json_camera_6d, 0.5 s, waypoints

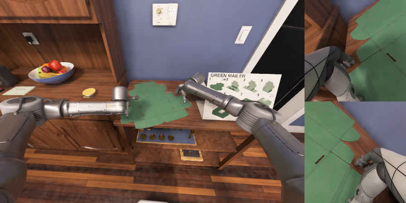R 225 -33 863, 2 78 63, -31 -59 75, 104, tips 9 -10 133, 25 112 135, 9 115 134, -11 113 131. L -181 56 763, 2 78 63, 31 59 -74, 104, tips 9 10 133, 25 -112 135, 7 -114 134, -11 -113 131. Base. Camera 1366, 0 -75 -66
{"right": {"position": [0.225, -0.033, 0.863], "rotation": [-0.951, 0.210, -0.228, -0.309, -0.590, 0.746], "gripper": 0.104, "thumb": [0.009, -0.010, 0.133], "index": [0.025, 0.112, 0.135], "middle": [0.009, 0.115, 0.134], "ring": [-0.011, 0.113, 0.131]}, "left": {"position": [-0.181, 0.056, 0.763], "rotation": [0.950, -0.209, 0.230, 0.311, 0.592, -0.744], "gripper": 0.104, "thumb": [0.009, 0.010, 0.133], "index": [0.025, -0.112, 0.135], "middle": [0.007, -0.114, 0.134], "ring": [-0.011, -0.113, 0.131]}, "base": [0.000, 0.000, 0.000]}

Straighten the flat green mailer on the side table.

{"right": {"position": [0.225, -0.022, 0.856], "rotation": [-0.949, 0.209, -0.234, -0.314, -0.576, 0.755], "gripper": 0.104, "thumb": [0.009, -0.010, 0.133], "index": [0.025, 0.112, 0.135], "middle": [0.005, 0.112, 0.137], "ring": [-0.011, 0.113, 0.131]}, "left": {"position": [-0.178, 0.065, 0.757], "rotation": [0.950, -0.209, 0.233, 0.312, 0.575, -0.756], "gripper": 0.104, "thumb": [0.009, 0.010, 0.133], "index": [0.025, -0.112, 0.135], "middle": [0.006, -0.113, 0.135], "ring": [-0.011, -0.113, 0.131]}, "base": [0.000, 0.000, 0.000]}
